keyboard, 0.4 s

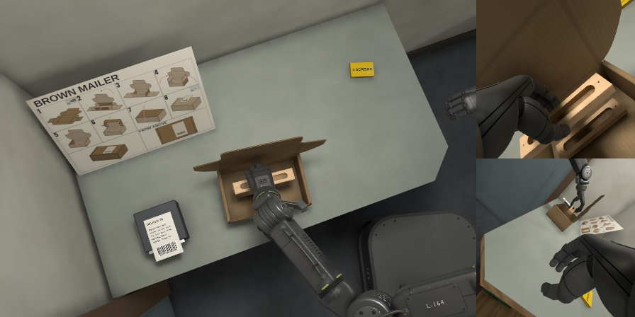R 607 1219 355, -19 98 -6, -92 -20 -35, 27, tips 13 20 104, 17 59 105, 4 59 105, -10 59 102, -23 61 92. L 75 1225 171, -1 100 4, 21 4 -98, 26, tips 12 -20 104, 17 -58 105, 3 -59 105, -10 -58 102, -23 -56 92. Base. Camera 2092, 1 98 19, 100 -1 0

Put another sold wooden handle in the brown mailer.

L> f57 x15 thumb 1 1 0 index 0 -1 0 ring 0 -1 1
